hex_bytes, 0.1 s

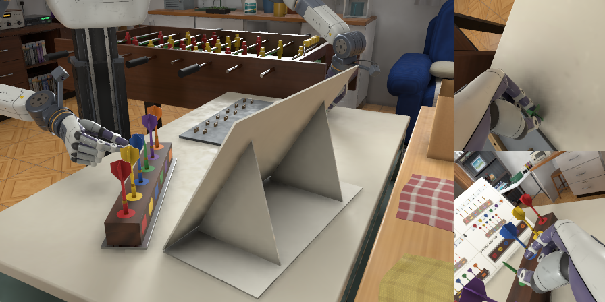R -225 342 828, 96 28 -4, -4 0 -100, 7, tips 15 31 124, 15 63 126, 7 43 74, -10 40 66, -22 39 59. L 304 423 1300, -54 82 -15, -47 -45 -76, 0, tips 15 -33 125, 17 -52 126, 6 -44 74, -10 -41 66, -22 -39 59. Base. Camera 448, 0 40 92, 100 0 0

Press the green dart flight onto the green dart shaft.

800800800800800800EB4800800800800800800800800800800800800800800800800800800800800800FFF80080080080880F7FE800800800800800800800800800800800800
